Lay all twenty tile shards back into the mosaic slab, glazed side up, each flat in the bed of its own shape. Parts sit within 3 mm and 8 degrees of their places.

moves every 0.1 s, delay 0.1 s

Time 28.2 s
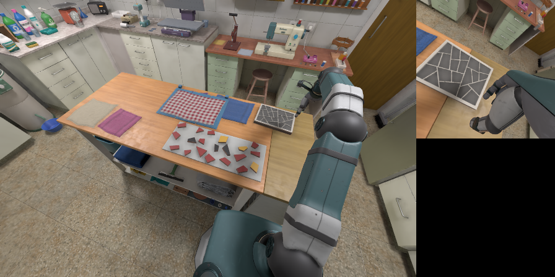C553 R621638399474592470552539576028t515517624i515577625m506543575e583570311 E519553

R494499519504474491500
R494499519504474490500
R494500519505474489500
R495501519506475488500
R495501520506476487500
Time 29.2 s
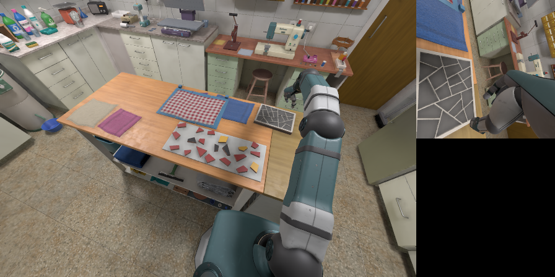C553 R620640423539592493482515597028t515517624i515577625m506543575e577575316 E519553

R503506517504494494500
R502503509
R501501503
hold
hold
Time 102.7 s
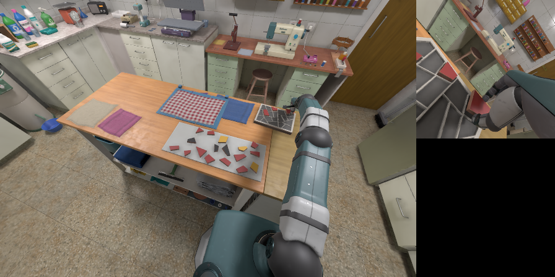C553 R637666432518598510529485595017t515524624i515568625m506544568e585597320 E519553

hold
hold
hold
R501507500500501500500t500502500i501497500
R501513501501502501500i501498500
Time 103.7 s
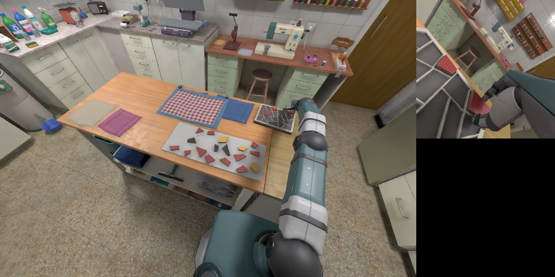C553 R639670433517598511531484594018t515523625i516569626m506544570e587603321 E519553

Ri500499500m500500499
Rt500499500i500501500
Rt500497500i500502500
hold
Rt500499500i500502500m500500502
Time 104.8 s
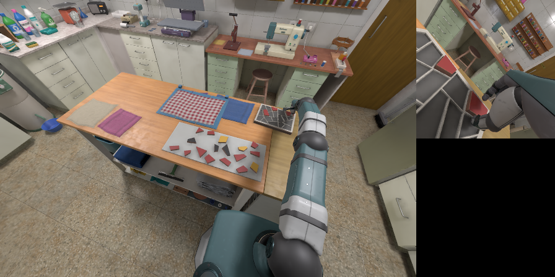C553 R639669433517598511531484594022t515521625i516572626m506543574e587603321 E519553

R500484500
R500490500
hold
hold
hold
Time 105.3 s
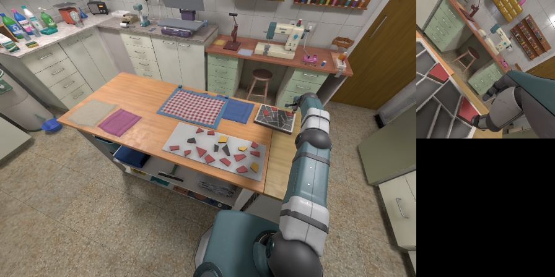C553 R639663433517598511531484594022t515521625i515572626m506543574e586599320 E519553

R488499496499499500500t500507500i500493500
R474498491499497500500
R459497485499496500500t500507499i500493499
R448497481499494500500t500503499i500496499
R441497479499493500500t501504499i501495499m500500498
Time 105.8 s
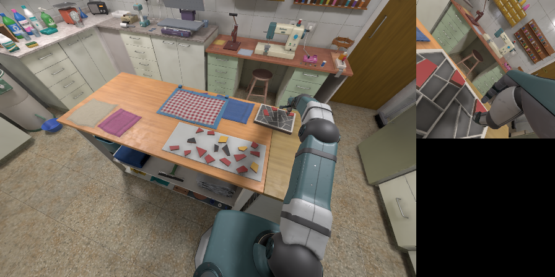C553 R626662428516598511526485595011t515528624i515565625m506543574e582585319 E519553

R437498478498492501500t500501500i500499500m500501500
R436499478498492501500t500502500i500497500m500500499
R436499478498491501500t500502500m500500498
R435499478498491501500t500501500i500499500m500500501
R435500478498491501500t500499500i500502500
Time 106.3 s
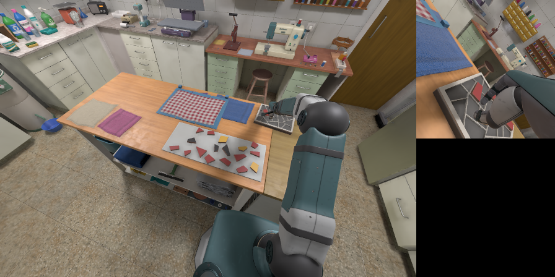C553 R593661416515598512511486598006t515531624i515561625m506544572e568563312 E519553

R435500478498490500500
R434500478498489500500
R434500478498489500500
R435500478498489501500
R435500479498489501500
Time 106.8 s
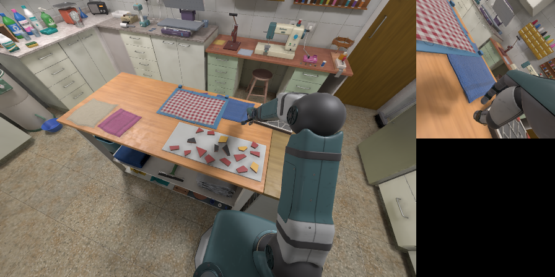C553 R559661404512598512492489599008t515530624i516563625m506544574e555553305 E519553

R434501479498488500500
R434501478499488500500
R434500478499488500500
R434500477498487500500
R434500477498487500500
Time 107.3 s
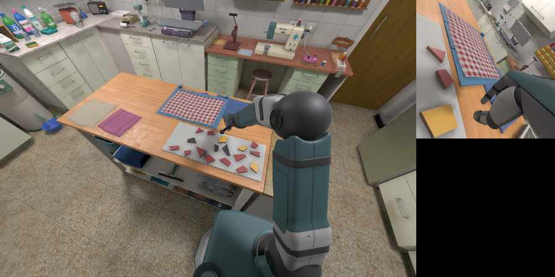C553 R524661392510599513470491595008t515530624i516563625m506544574e542548300 E519553

R435500478499487500500
R435501478499487500500
R434502477498487500500
R434503477498487500500
R434504477499487500500
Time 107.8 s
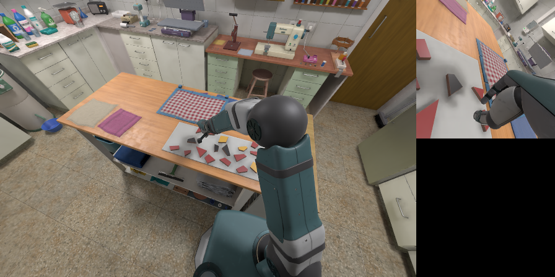C553 R494661382508599512450493586008t515530624i516563625m506544574e529547296 E519553

R435505477499487500500
R436507477499488500500
R437510477499488500500
R443511479499489500500
R451511482500491500500
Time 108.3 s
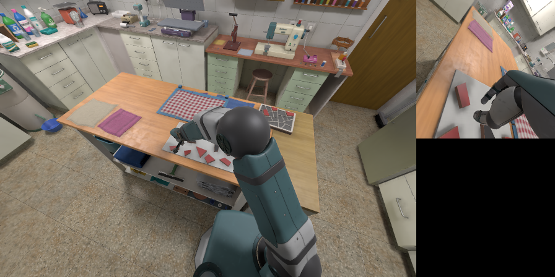C553 R457665369506599512429496570008t515530624i516563625m506544574e515552294 E519553

R465511486500494500500
R478511491500497500500
R489507495500499501500
hold
R500500499500500500500
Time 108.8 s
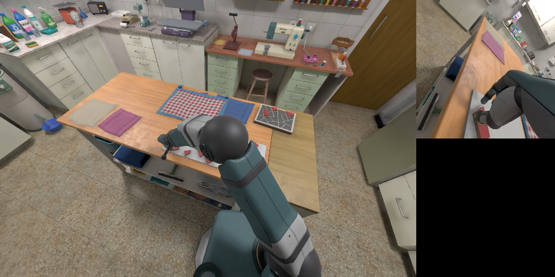C553 R443670364505599512424496564008t515530624i516563625m506544574e507557294 E519553

hold
R500501500
R502507500
R504513501500501501500
R504510505497507503500
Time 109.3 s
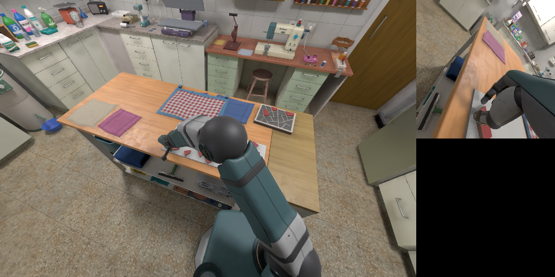C553 R444673364505599512424496565008t515530624i516563625m506544574e506558295 E519553

R504503509493514507500
R505500511490522512500
R506500512488528516500
R508501513489530520500t500502500i500498500
R510501512491530522500t500503499i500497499m500500497
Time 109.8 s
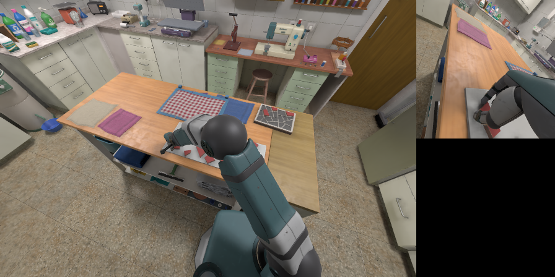C553 R445674369486599497453496588008t515530624i516563625m506544574e507560298 E519553

R511501509493529524500t500499500i500501500m499500500
R512502507495527526500t500503500i500498500m500500499
R511502505497524527500t500502500i500498500m500500498
R510503504499520527500m500500497
R509503502501515522500m500500497
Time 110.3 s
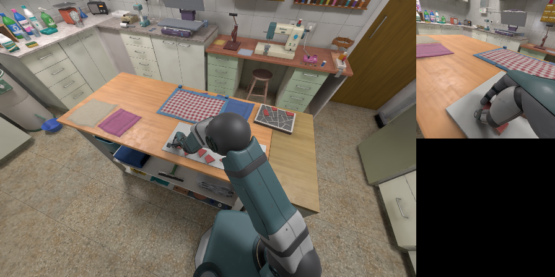C553 R449675372445584503499496600004t516533624i516561625m506544572e510561301 E519553

R506502501502509515500i500501500
R501500500501502504500t500499500
R498497500499497494500m500500501
R498489500499496492500t499497501i499503501m500499504
R499483500500497495500
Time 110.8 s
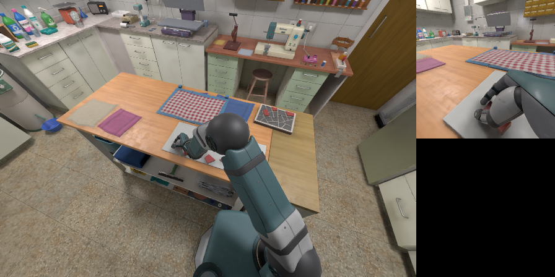C553 R450674373433573511512496599004t515533624i516561625m506544570e510563302 E519553

R500488499m500500502
R500496500500499499500m500501502
R499500500
Rm500500501
hold
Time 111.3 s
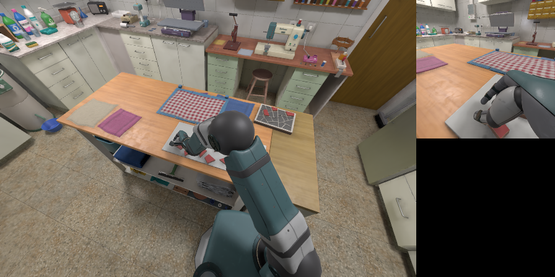C553 R450670373435575509509496599008t515530625i515563626m506544574e511560300 E519553

hold
R501500500499499497500t500489500i500511500
R501499500499496493500t501477500i500523500
R500498500500492488500i500521500
R500498500500488483500
R500498499501484479500t500495499
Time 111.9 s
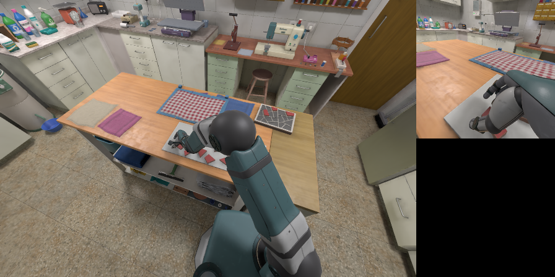C553 R450670373442582505503496600036t515512625i515582626m506543574e512559299 E519553

R500498498502480477500
R500499498504477477500
R501499498506474477500
R501499497508473478500
R501499495510472481500
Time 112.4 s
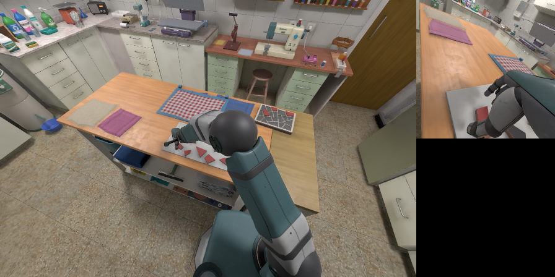C553 R452670372481598496463497593042t515508624i515586626m506543574e512557298 E519553

R502500494512473483500
R502501495512475485500
R502501496511479488500
R502501496510483491500
R501500496507488494500
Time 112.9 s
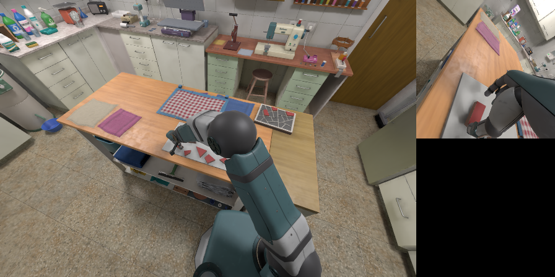C553 R454670370510598515424498565042t515507624i515586626m506543574e511556296 E519553

R501500498504493497500
R501501499502497499500
hold
R500500500500500500500
hold
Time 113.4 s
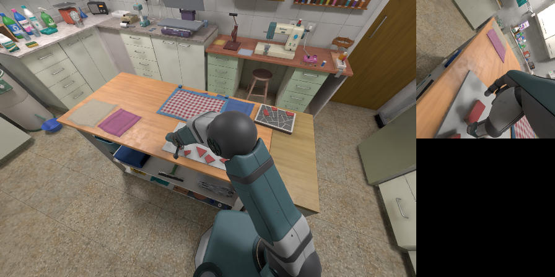C553 R455670370513596524416498555042t515507624i515586626m506543574e511556296 E519553

Rt500507501i500497500
R503503502501499499500
R505506503503498498500t500506500i500497500
R504509503502498499500i500496500
R502509501t500502500
R501506500t500498500i500496500
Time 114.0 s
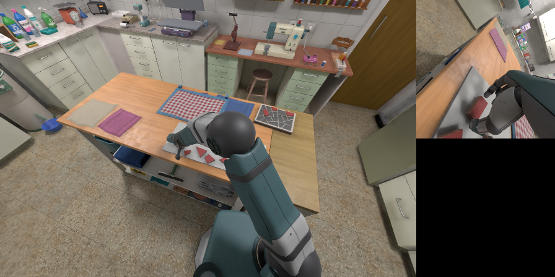C553 R456673371515595527415498553033t515515624i515581626m506543574e510557297 E519553

Ri500495500
Rt500502500i500497500m500500499
R500498500t500505499i500498499m500500497
R500491500t500507499i500497499
R500485500m500500497
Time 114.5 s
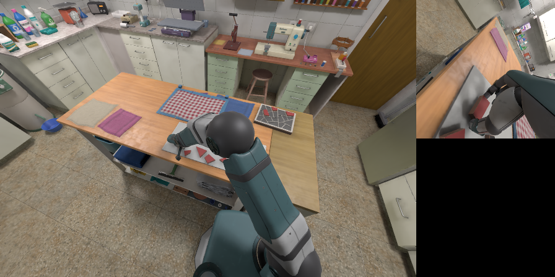C553 R456674371515595527415498553032t515514624i515579626m506544573e510558297 E519553

R500488500t500504500i501495500m500500497
R500495500
Rm500500498
hold
R502498500
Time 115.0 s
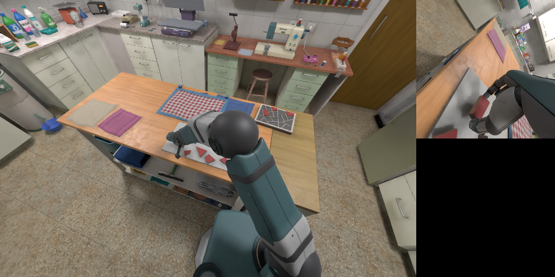C553 R456670371515595527415498553031t515515624i516578625m506544569e511555296 E519553

R508493503500502500500
R518487507500504501500
R532483513501507501500
R545482518501510501500
R554485521501512501500
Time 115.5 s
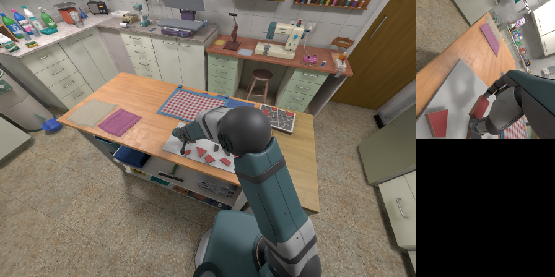C553 R466664375515595526419496559031t515515624i516578625m506544568e516552295 E519553

R558488523501513501500
R560491524501513501500
R561494525501513501500
R562496525501513501500
R562497525502513501500
